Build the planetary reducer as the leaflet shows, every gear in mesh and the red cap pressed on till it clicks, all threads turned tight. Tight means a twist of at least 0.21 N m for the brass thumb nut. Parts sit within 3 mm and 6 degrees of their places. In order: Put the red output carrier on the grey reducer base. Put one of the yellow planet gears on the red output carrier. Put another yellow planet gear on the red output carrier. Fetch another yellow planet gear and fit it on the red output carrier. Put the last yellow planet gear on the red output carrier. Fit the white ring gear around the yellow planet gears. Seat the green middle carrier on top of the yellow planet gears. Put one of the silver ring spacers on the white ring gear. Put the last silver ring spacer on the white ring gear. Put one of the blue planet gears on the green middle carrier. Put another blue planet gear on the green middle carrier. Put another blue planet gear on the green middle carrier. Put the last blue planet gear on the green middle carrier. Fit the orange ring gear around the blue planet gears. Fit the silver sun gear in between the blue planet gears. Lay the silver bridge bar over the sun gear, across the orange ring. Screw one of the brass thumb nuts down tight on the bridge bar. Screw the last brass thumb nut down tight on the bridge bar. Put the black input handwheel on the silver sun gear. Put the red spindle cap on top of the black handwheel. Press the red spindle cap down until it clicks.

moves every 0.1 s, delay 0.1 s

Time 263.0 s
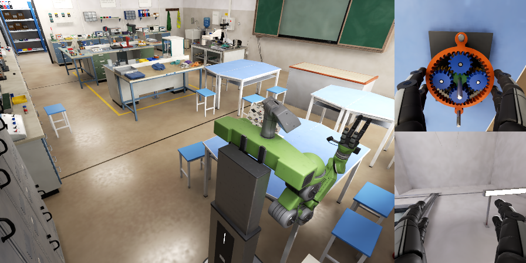C531 R676618454498401488423509437126t518426647i518574647m482574647r482426647e633737435 L587794654500600499423500436126t518572647i518429648m482428648r482570648e574725578

L499493498
L499487498
L500481498
L500477498
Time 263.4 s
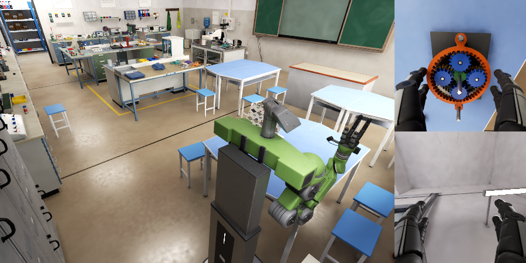C531 R676618454498401488423509437126t518426647i518574647m482574647r482426647e633737435 L587790654500600500423500436126t518572647i518429647m482428648r482571647e574726578

L500475499i500499500m500499499r500501500
L500475499499501500500
L499477499499508500500i500499499
L499479499500514500500t500501499r500501499
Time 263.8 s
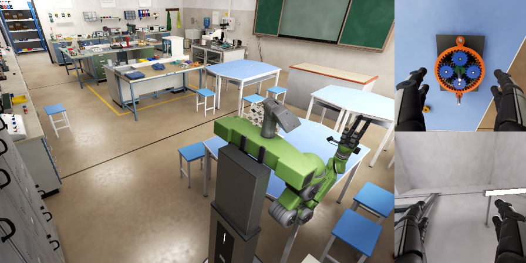C531 R676618454498401488423509437126t518426647i518574647m482574647r482426647e633737435 L587780654500600499422500437126t518572647i518428647m482428647r482572647e574725578

L499487499500510500500r500501500
L499494499500504500500i500499500
hold
hold
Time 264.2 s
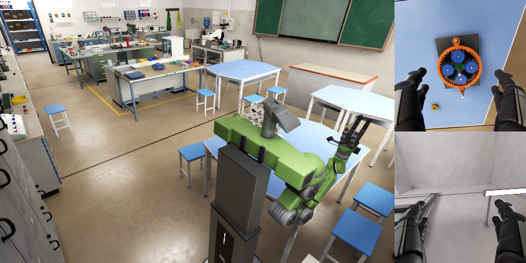C531 R676618454498401488423509437126t518426647i518574647m482574647r482426647e633737435 L586776654500600500415500448126t518573646i518427647m482428647r482573647e574723579

L498495499500513500500t500496500i500503500m500503500r500498500
L496491500500526500500t500491501i500509500m500508500r500492500
L494490501500532500500t500488501i500511500m500511500r500489500
L494492502500533500500t500490500i500511500m500511500r500490500
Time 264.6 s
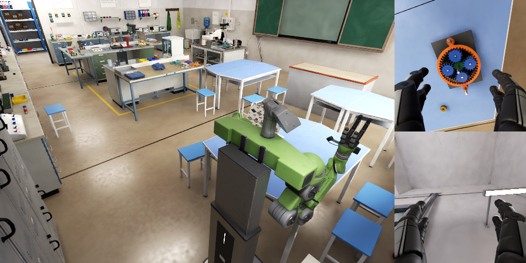C531 R676618454498401488423509437126t518426647i518574647m482574647r482426647e633737435 L585774655500600499405500469117t518567647i518433647m482433647r482568647e574722579

L494492502500533500500t500493499i500511499m500511499r500490499
L494492502500533500500t500495499i500511499m500511499r500490499
L494492502500532500500t500495500i500511500m500511500r500490500
L494493502500532500500t500494500i500513500m500513500r500488500
